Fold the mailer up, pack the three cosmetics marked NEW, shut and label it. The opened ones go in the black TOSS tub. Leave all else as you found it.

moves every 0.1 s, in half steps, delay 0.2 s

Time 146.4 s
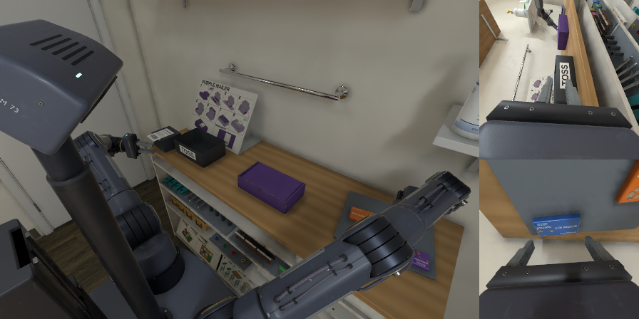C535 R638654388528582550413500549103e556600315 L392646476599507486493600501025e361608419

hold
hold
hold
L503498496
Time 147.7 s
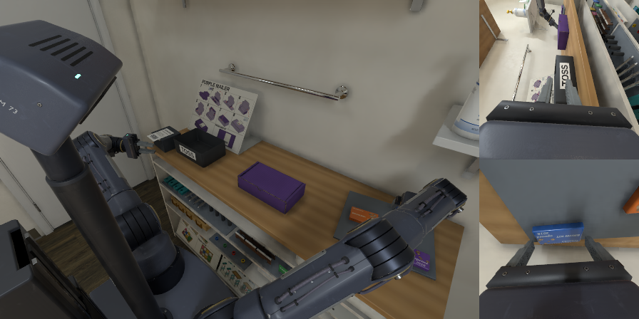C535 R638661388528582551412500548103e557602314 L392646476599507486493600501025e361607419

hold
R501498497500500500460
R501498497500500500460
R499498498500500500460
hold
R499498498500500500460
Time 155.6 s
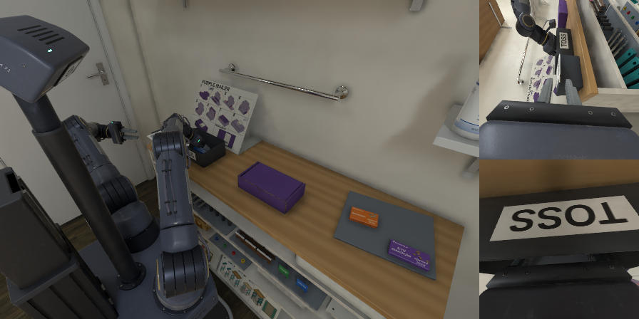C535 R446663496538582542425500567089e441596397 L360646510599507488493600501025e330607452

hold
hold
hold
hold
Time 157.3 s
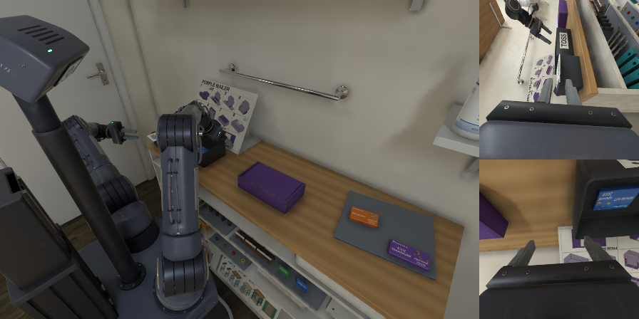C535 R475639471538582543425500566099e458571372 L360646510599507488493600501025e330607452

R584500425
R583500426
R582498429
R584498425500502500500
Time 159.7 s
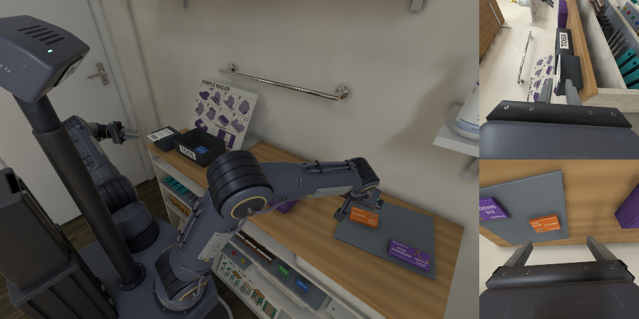C535 R584639379534582546420499559110e494568322 L360646510599507488493600501025e330608453

R580520430500498500500
R577536432502496499500
R571552435
R569560439
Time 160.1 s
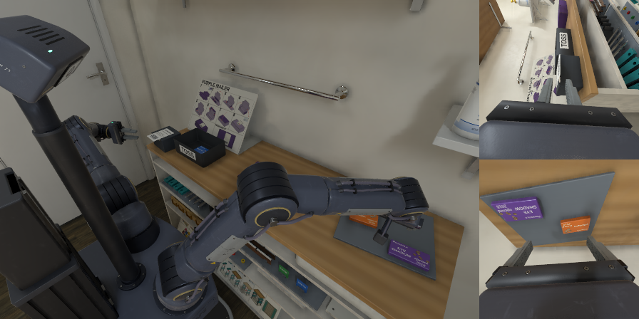C535 R601642364533582547418500557110e506575323 L360646510599507488493600501025e330608453

R564556446499500498500
R540536464
R513512486
hold
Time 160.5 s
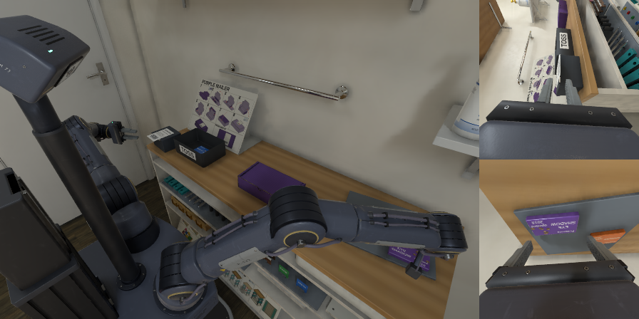C535 R616655352532582547417500556110e520587321 L360646510599507488493600501025e330608452

hold
hold
hold
R498498501
hold
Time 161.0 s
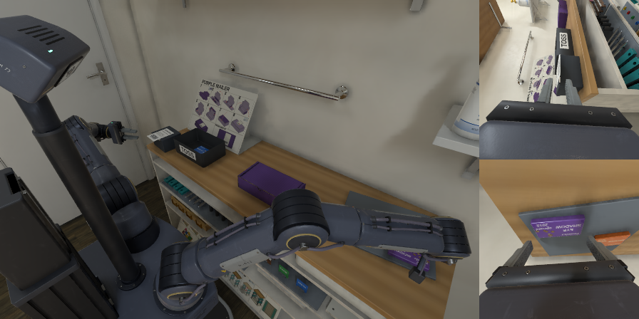C535 R616655352532582547417500556110e521589321 L360646510599507488493600501025e330608452

hold
hold
R500510500
R503520501
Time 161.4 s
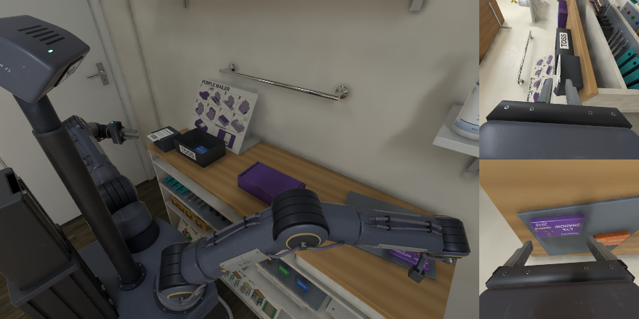C535 R616655352533582547417500557110e521589321 L360646510599507488493600501025e330608452

R503522501
R500520500
R497522499
R499520498
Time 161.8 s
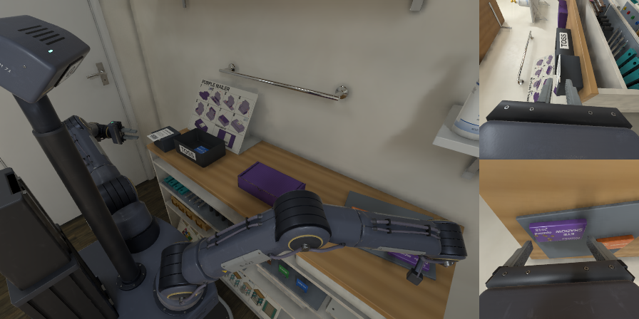C535 R617659352533582547417500557110e522590321 L360646510599507488493600501025e330608452

R499512498
hold
hold
R501498497500500500460
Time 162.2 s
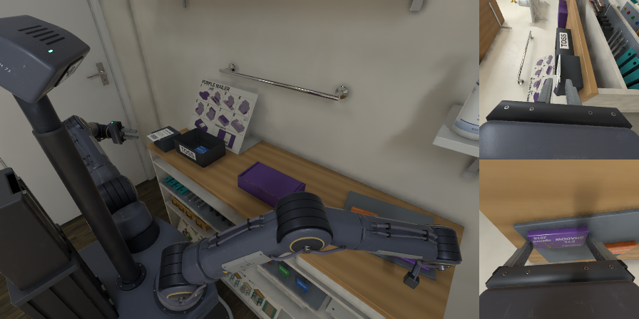C535 R616663352533582547417500556110e523591321 L360646510599507488493600501025e330608452

R499498498500500500460
R499500498500500500460
R499498498500500500460
R499498498500500500490
R499498498500500500490
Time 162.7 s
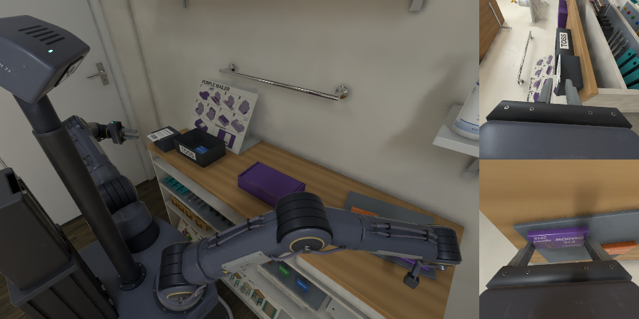C535 R616663352532582547417500556099e523591321 L360646510599507488493600501025e330608452

R499498498500500500490
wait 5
R499474498
R495448503
R471432523
R445432545
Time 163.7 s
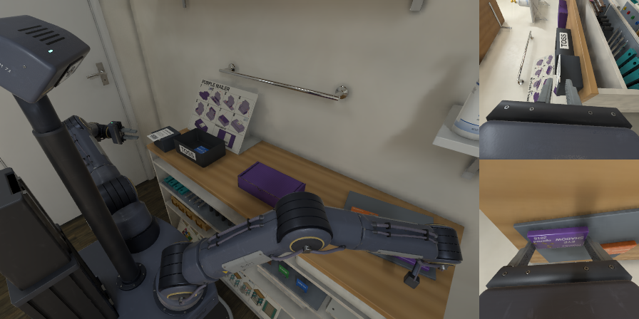C535 R616661352532582547417500557099e522591321 L360646510599507488493600501025e330608452

R430432555
R427436559
R423452563501502502500
R420470565
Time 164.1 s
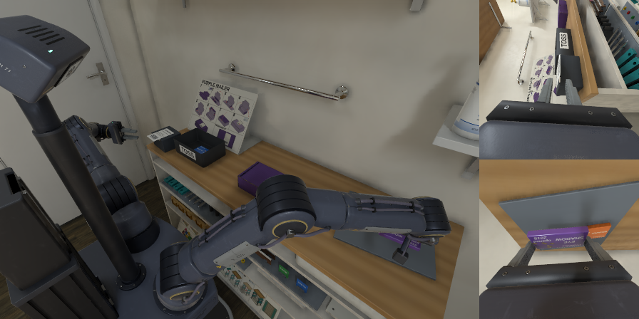C535 R607647360533582547418500557099e512580322 L360646510599507488493600501025e330608452

R415484570500502500500
R414494568500502500500
R413498569
R414498568500502500500
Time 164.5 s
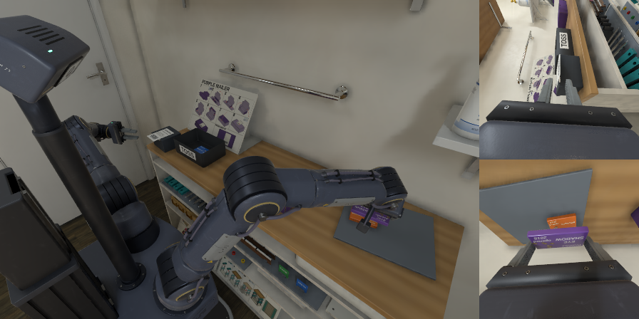C535 R590639375533582547419500558099e499570322 L360646510599507488493600501025e330608452

R415498570
R415498570501502502500
R413498569
R413498569501502502500
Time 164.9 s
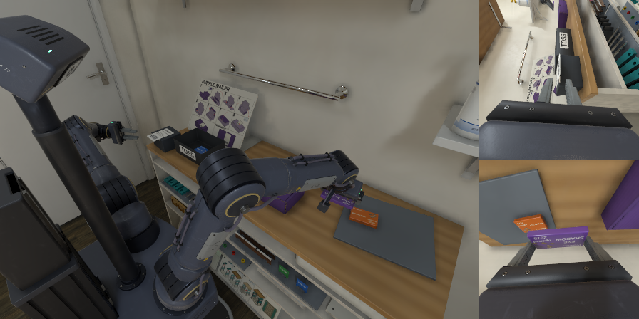C535 R571639391535582546419501559099e490566321 L360646510599507488493600501025e330608452

R414498568
R414498568500502500500
R415498570500504500500
R414498571
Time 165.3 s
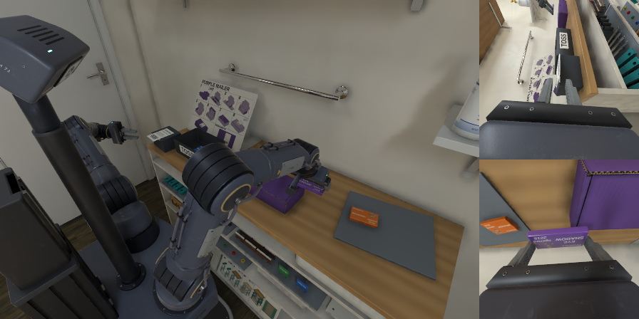C535 R550639408535582545420500561099e485564323 L360646510599507488493600501025e330608452

R414500568
R414498568503502501500
R416498567
R414498568500502500500e472496557
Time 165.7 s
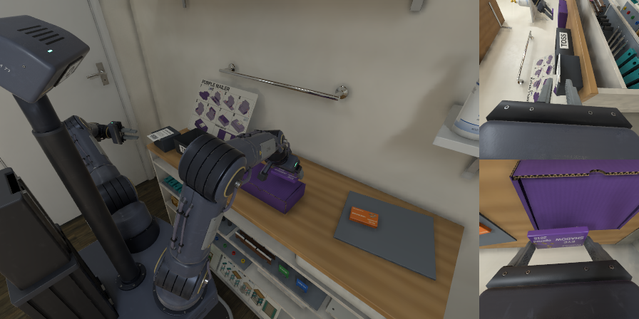C535 R531639424536582545422500562099e482563331 L360646510599507488493600501025e330608452

R417498569500504500500
R415498570
R416498567
R414498568501502502500
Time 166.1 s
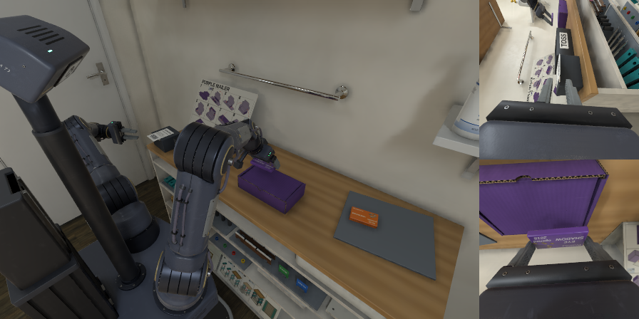C535 R513639440537582544423500564099e476562344 L360646510599507488493600501025e330607452

R414498568
R414498568502502499500
R414496568502502499500
R416496567500502500500
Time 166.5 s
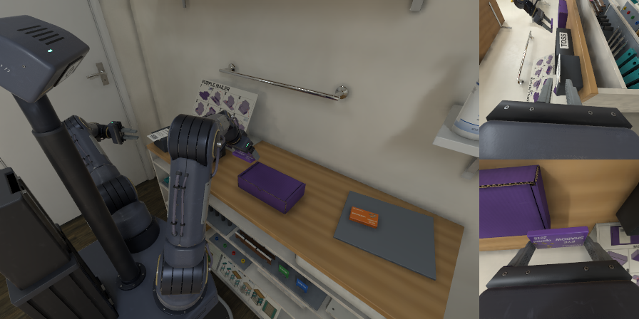C535 R494639455537582544424500565099e468565357 L360646510599507488493600501025e330607452

R415498570
R414498571
R416498567502500499500
R414498568
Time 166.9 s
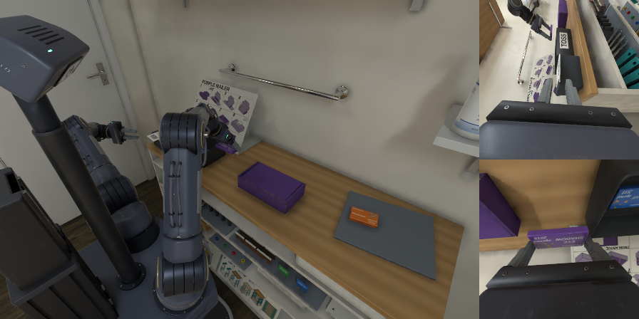C535 R478639469538582543425500566099e460569368 L360646510599507488493600501025e330607452

R414498568
R417500569
R418512566
R429530558
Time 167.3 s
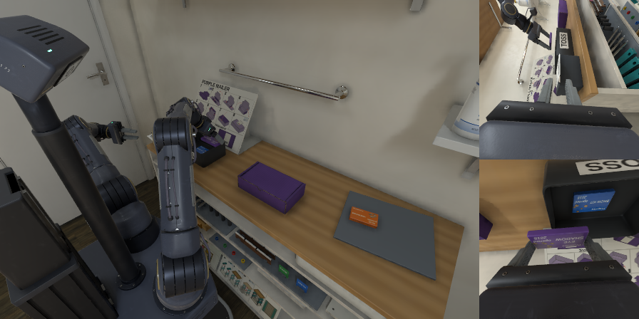C535 R460638484538582543425500567099e450578382 L360646510599507488493600501025e330607452

R459562534
R488590511
R504584500
R507560496501500502511
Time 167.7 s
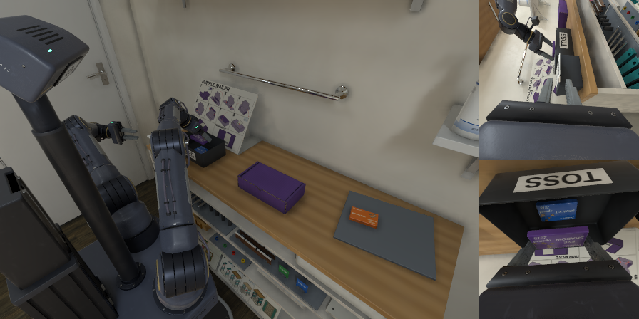C535 R445649497538582543425500566099e441594395 L360646510599507488493600501025e330607452

R504528495
hold
hold
hold
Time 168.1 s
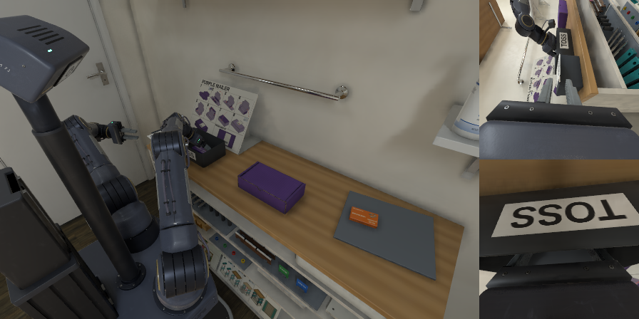C535 R446660496538582543425500567107e441595396 L360646510599507488493600501025e330607452

hold
hold
hold
R500498496
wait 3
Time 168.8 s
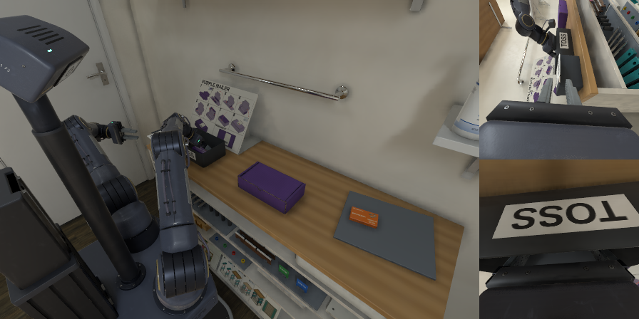C535 R446660496538582543425500566110e441595396 L360646510599507488493600501025e330607452

R499452498
R501408497
R511394487
R529414475
R557446459
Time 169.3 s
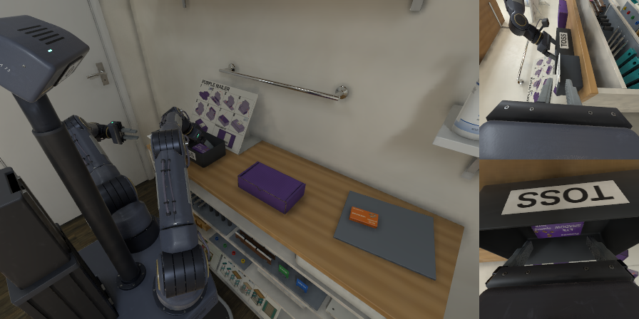C535 R446650496538582543425499566110e441593395 L360646510599507488493600501025e330607452

R580480442
R588498435
R586498436
R589498434
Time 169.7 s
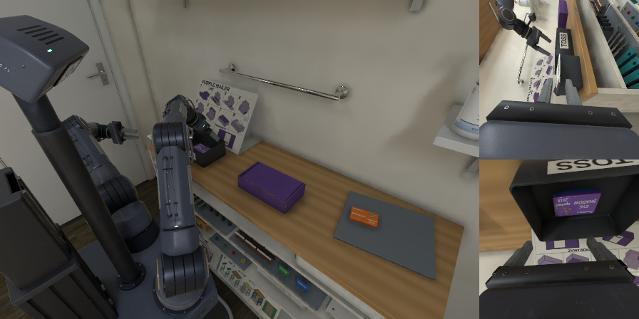C535 R458639488538582543425499566110e448581385 L360646510599507488493600501025e330607452

R588498432499502498488
R589500434
R588500435500500500500
R588500435
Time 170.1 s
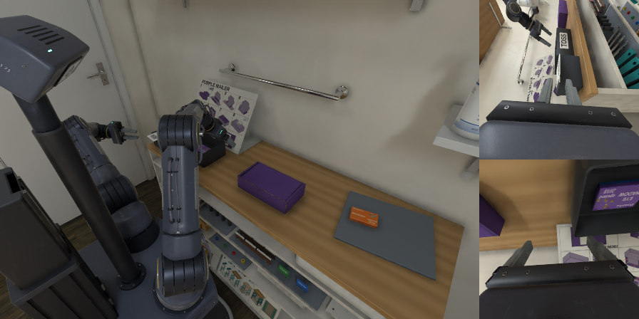C535 R476638474538582543425500567110e458571373 L360646510599507488493600501025e330607452

R589498434
R589498434
R589498434
R586500436500498500500
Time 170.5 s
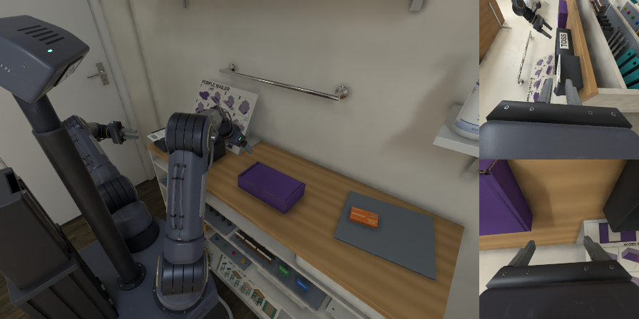C535 R495639461538582543425500566098e468566361 L360646510599507488493600501025e330607452

R586500436500496500500
R588498435500494500500
R587498438500494500500
R586500436498494501500
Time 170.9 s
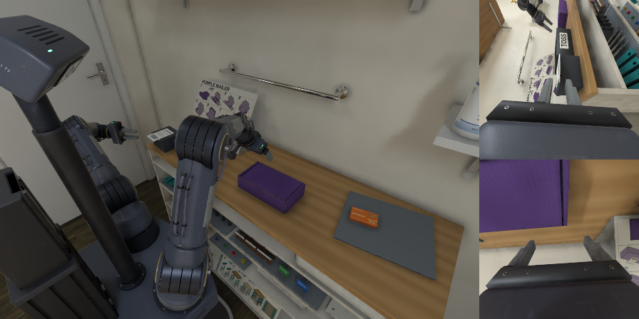C535 R517639445537582544424500565098e479564346 L360646510599507488493600501025e330607452

R586500436500494500500
R588498435500494500500
R587498438500492500500
R587500438500492500500
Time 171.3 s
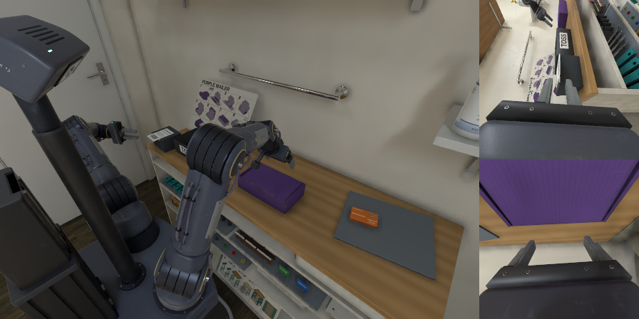C535 R536639432535582546421500561098e486565337 L360646510599507488493600501025e330607452

R591500433499494498500
R588500435499494498500
R588498435500492500500
R588500435500492500500
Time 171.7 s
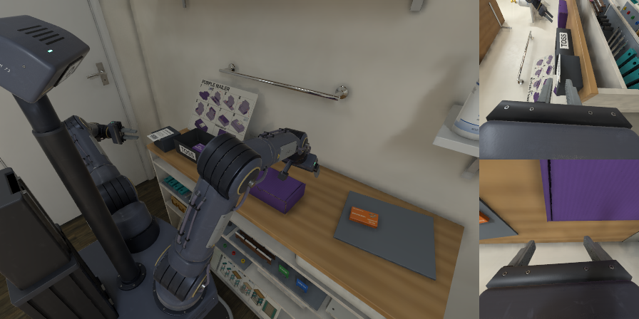C535 R553639420533582547418500557098e491566332 L360646510599507488493600501025e330608452

R586502436502494499500
R586510436502494499500
R583520440500494500500
R581536441500494500500
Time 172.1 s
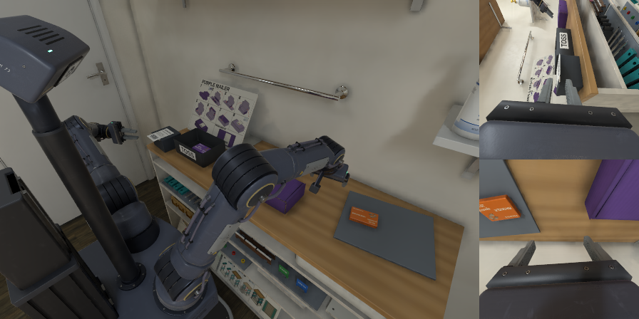C535 R572639407530582549415500553098e498569328 L360646510599507488493600501025e330608452

R575550445500494500500
R573558446500496500500
R568556450
R543536467
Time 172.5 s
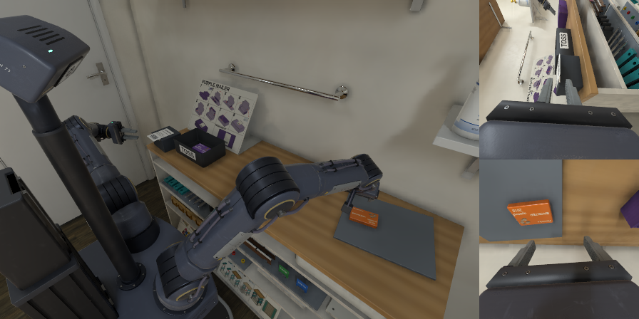C535 R589647394527582550413499548098e508576327 L360646510599507488493600501025e330608452

hold
hold
R497498499499500498500
hold
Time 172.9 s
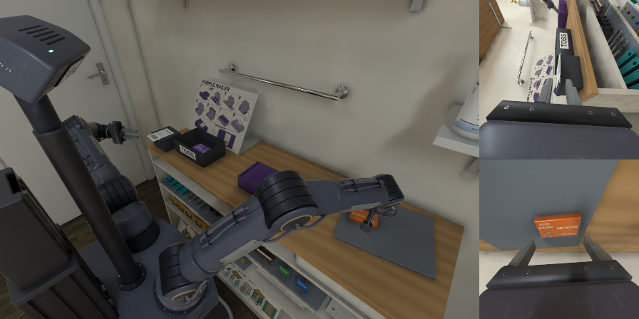C535 R599655387527582551412499548098e515582327 L360646510599507488493600501025e330608452

R499502498
R501514497
R501528497
R499534498
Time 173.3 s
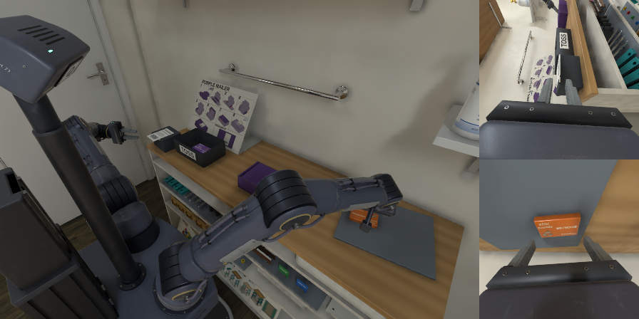C535 R598655388527582550412500548098e515582327 L360646510599507488493600501025e330608452

R499532498
R501520497
hold
hold
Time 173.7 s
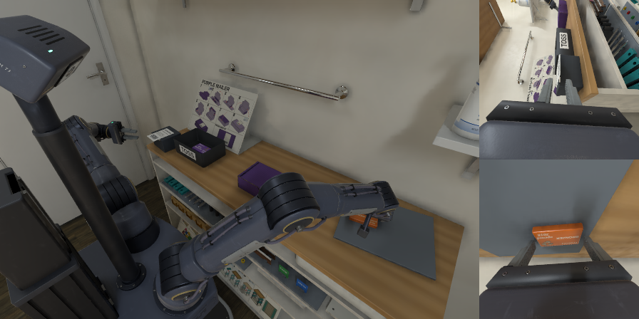C535 R598662388527582550412500548098e517584327 L360646510599507488493600501025e330608452

R499498498500500500460
R499498498500500500460
R499498498500500500460
R499500498500500500460
R501500497502500499490
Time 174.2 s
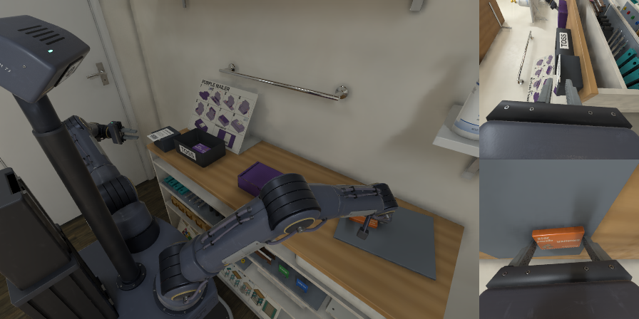C535 R598662388527582550412500548090e517584327 L360646510599507488493600501025e330608452

R501500497500500500490
R499500498500500500490
hold
hold
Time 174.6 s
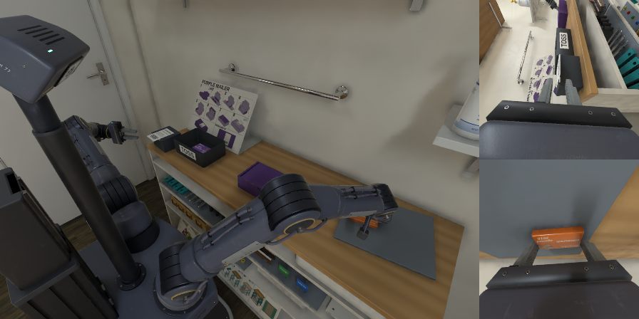C535 R598662387528582550412500548084e517584327 L360646510599507488493600501025e330608452

hold
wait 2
R501474497
R497448502
R470432519
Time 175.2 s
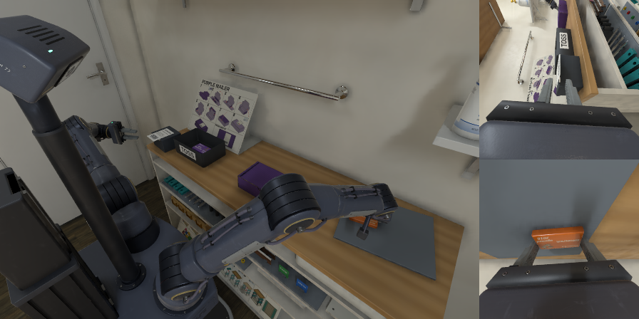C535 R598661387527582550412500548084e517584327 L360646510599507488493600501025e330608452

R440434540
R425432551
R425438551
R420452554501504502500
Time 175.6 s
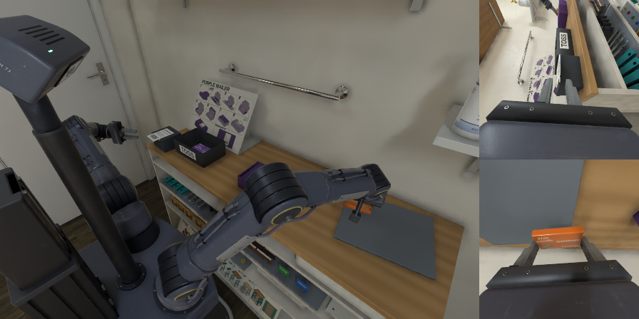C535 R590648394528582550412500548084e510578327 L360646510599507488493600501025e330608452

R416468558
R414484559500504500500
R412494560500506500500
R409498562500506500500
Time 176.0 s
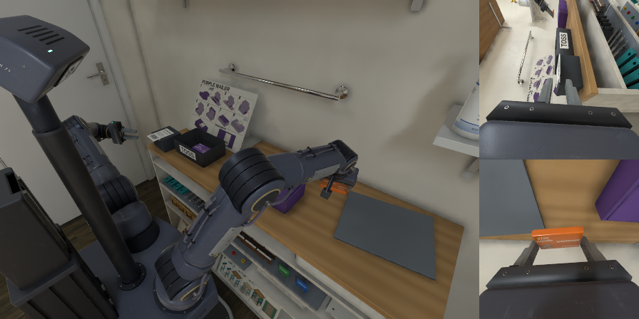C535 R573639406529582550413500550084e499570328 L360646510599507488493600501025e330608452

R409498562500504500500
R411498561501504502500
R411498561501506502500
R411498561500506500500
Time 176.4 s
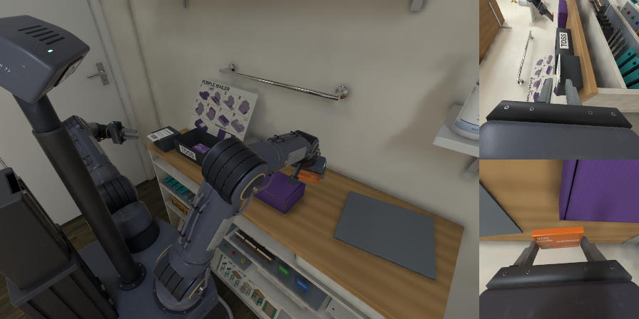C535 R553639420531582549415500553084e492567330 L360646510599507488493600501025e330608452

R411498559500506500500
R410498560
R411498561501504502500
R409498562500506500500
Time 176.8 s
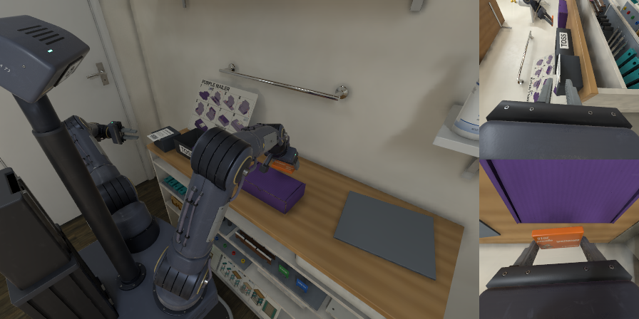C535 R534639433533582547418500557084e486565337 L360646510599507488493600501025e330607452

R411498561500506500500
R409496562500506500500
R411498561500506500500
R409498562503506501500
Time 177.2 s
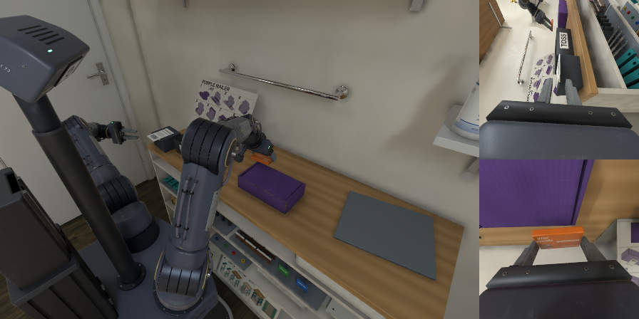C535 R514639447535582546420500560084e480564347 L360646510599507488493600501025e330607452

R411498561503504501500
R410498560500504500500
R410498560500504500500
R412498560502506499500
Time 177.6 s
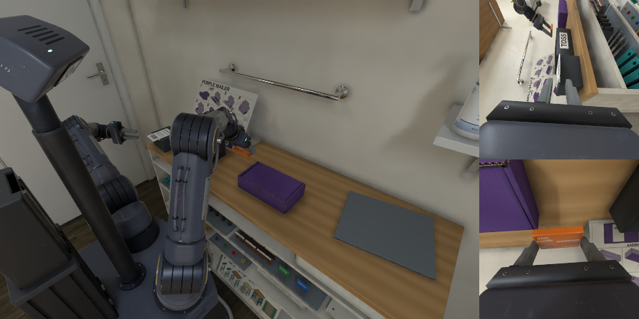C535 R495639461536582544423500563084e470566359 L360646510599507488493600501025e330607452

R409496562
R411498561500502500500
R411498561
R409498562
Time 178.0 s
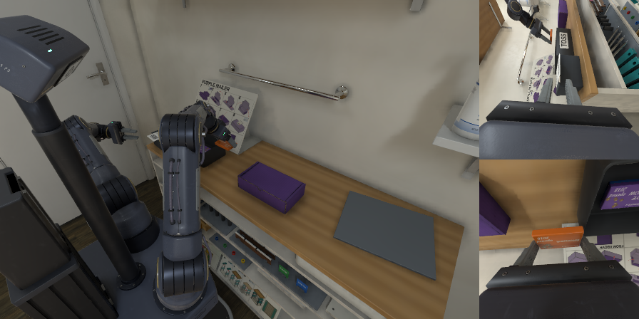C535 R475638475538582543425500566084e459571372 L360646510599507488493600501025e330607452

R409498562
R412502560
R418514557
R444550538503500501500
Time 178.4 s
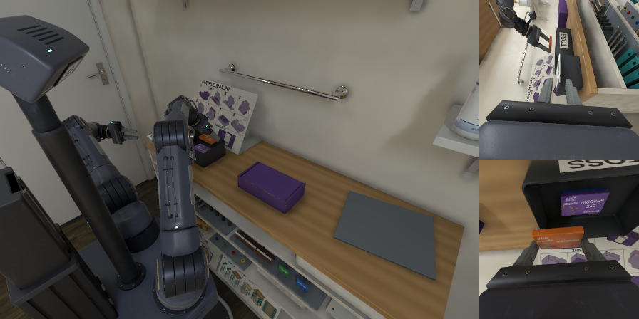C535 R456639489538582542425500566084e449581385 L360646510599507488493600501025e330607452

R477582515
R498578501
R503560496500500500510
R503530496
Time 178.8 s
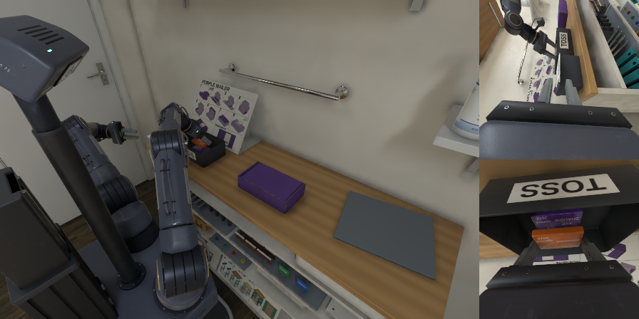C535 R446651496538582543425500567084e441593394 L360646510599507488493600501025e330607452

hold
hold
hold
hold
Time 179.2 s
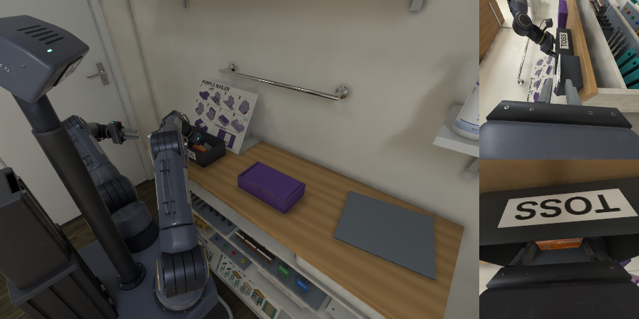C535 R446657496538582543425500567094e440594395 L360646510599507488493600501025e330607452

R501454497
R504412495
R520400482
R540422469
R562454452
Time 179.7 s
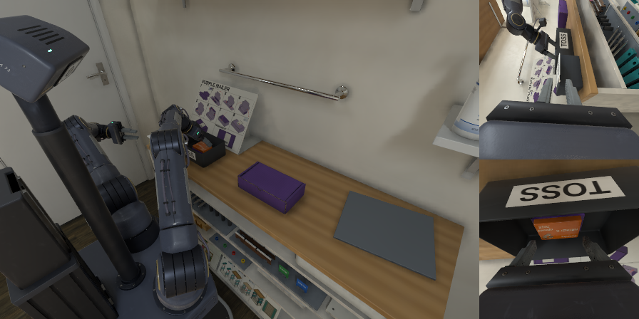C535 R446648496538582543425500567094e441592394 L360646510599507488493600501025e330607452

R579484440500498500460
R578498438495488498460
R567500444488476500460
R564500446486470499500
